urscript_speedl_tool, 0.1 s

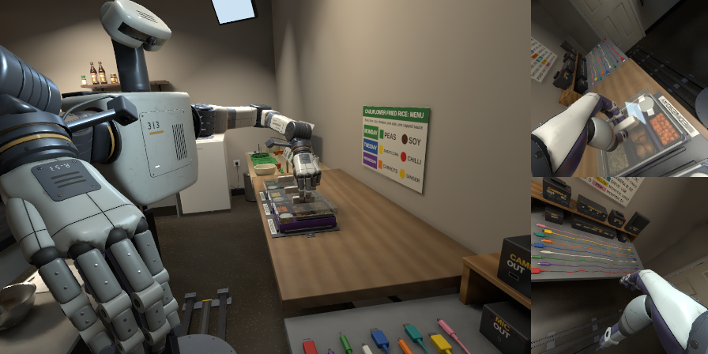R -141 170 214, 0 100 0, 83 0 -55, 96, tips 15 -12 123, 21 106 124, 4 106 125, -13 107 122, -28 104 102. L 98 308 836, 0 100 -2, -10 2 99, 11, tips 14 -35 124, 23 -61 125, 6 -61 125, -10 -43 56, -22 -42 51. Base. Camera 400, -2 27 96, 100 7 0

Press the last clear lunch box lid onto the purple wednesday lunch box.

speedl(in_tool([0.000, 0.000, 0.000, 0.00, 0.00, 0.00]), a=5) # right
rq_move(0) # right
set_thumb([0.000, 0.000, 0.000]) # right
set_index([0.000, 0.000, 0.000]) # right
set_middle([0.000, 0.000, 0.000]) # right
set_ring([0.000, 0.000, 0.000]) # right
set_little([0.000, 0.000, 0.000]) # right
speedl(in_tool([0.002, -0.003, 0.031, 0.00, 0.00, 0.07]), a=5) # left
rq_move(255) # left
set_thumb([0.000, 0.000, 0.000]) # left
set_index([0.000, 0.000, 0.000]) # left
set_middle([0.000, 0.000, 0.000]) # left
set_ring([0.000, 0.000, 0.000]) # left
set_little([0.000, 0.000, 0.000]) # left
set_base([0.000, 0.000, 0.00])
